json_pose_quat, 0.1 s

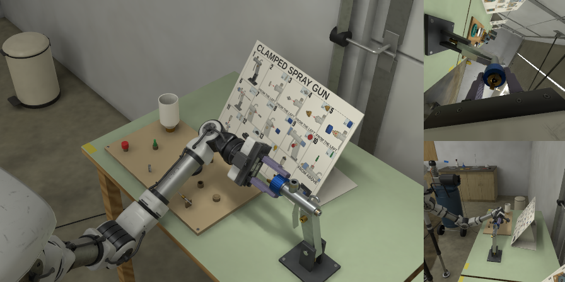R 774 -245 168, -26 -96 0, 58 -16 80, 43. Base. Camera -17 -603 1030, 63 43 -65, 56 -83 -1
{"arm": {"position": [0.774, -0.245, 0.168], "rotation": [0.636, 0.694, 0.132, -0.310], "gripper": 0.043}, "base": [0.000, 0.000, 0.000]}

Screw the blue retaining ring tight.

{"arm": {"rotation": [0.637, 0.695, 0.128, -0.307], "gripper": 0.059}}
